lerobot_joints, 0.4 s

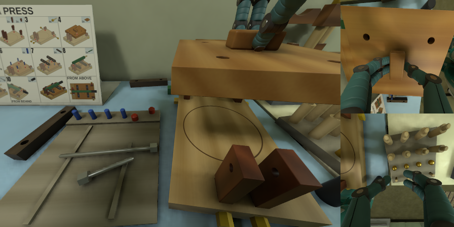R joints 80 104 -78 129 96 -72 130, 331 -372 161, 4 0 -100, 6 -100 0, 26, tips 0 -22 145, 12 21 147, -12 21 146. L joints 105 16 -68 83 95 -95 83, 384 -119 225, 0 1 -100, -99 10 0, 22, tips 0 19 145, 12 -20 146, -12 -20 146. Torso joints 480. Base. Head 0 40. Camera 193 -1 243, 77 0 -64, 0 -100 0
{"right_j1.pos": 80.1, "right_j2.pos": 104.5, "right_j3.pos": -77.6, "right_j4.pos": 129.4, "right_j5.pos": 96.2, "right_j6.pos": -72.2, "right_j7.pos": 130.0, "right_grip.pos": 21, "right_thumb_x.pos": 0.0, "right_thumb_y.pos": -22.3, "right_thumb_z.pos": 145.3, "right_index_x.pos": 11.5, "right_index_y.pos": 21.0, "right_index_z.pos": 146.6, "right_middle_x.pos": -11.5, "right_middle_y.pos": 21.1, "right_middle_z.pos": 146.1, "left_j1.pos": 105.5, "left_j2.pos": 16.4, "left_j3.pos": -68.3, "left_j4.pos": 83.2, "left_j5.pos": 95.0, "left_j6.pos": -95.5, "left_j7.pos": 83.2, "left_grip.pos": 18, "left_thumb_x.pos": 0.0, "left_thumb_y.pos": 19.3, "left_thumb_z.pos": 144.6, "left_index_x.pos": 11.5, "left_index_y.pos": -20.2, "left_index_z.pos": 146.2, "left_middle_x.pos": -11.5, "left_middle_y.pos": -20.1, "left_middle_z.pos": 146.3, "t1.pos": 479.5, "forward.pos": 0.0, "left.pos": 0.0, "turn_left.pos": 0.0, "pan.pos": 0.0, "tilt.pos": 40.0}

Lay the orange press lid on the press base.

{"right_j1.pos": 80.0, "right_j2.pos": 104.6, "right_j3.pos": -77.6, "right_j4.pos": 129.5, "right_j5.pos": 96.2, "right_j6.pos": -72.1, "right_j7.pos": 129.9, "right_grip.pos": 21, "right_thumb_x.pos": 0.0, "right_thumb_y.pos": -22.1, "right_thumb_z.pos": 145.2, "right_index_x.pos": 11.5, "right_index_y.pos": 20.5, "right_index_z.pos": 146.2, "right_middle_x.pos": -11.5, "right_middle_y.pos": 21.4, "right_middle_z.pos": 146.2, "left_j1.pos": 97.1, "left_j2.pos": 13.8, "left_j3.pos": -73.4, "left_j4.pos": 83.8, "left_j5.pos": 86.8, "left_j6.pos": -89.3, "left_j7.pos": 82.9, "left_grip.pos": 6, "left_thumb_x.pos": 0.0, "left_thumb_y.pos": -23.4, "left_thumb_z.pos": 115.8, "left_index_x.pos": 11.5, "left_index_y.pos": 16.8, "left_index_z.pos": 126.2, "left_middle_x.pos": -11.5, "left_middle_y.pos": 16.8, "left_middle_z.pos": 125.4, "t1.pos": 479.4, "forward.pos": 0.0, "left.pos": 0.1, "turn_left.pos": 0.0, "pan.pos": 0.1, "tilt.pos": 40.0}
